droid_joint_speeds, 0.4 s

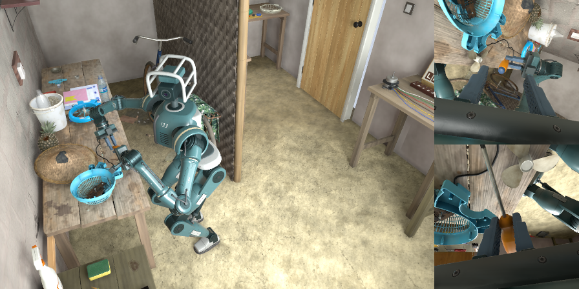R joints 62 58 -51 120 107 -90 -50, 359 -162 181, -13 47 -87, -94 -34 -4, 20. L joints 51 46 -20 123 104 -80 -104, 390 105 312, 15 -84 -52, 10 -51 85, 55. Torso joints 256. Base. Camera 596 1409 1349, -40 -68 -62, -86 51 -1

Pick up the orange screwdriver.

[0.25, -0.64, -0.07, -0.28, -0.10, 0.14, 0.68, 1.00, 0.00, 0.00, 0.00, 0.00, 0.00, 0.00, 0.00, 0.50, 0.000, 0.000, 0.000, 0.000]
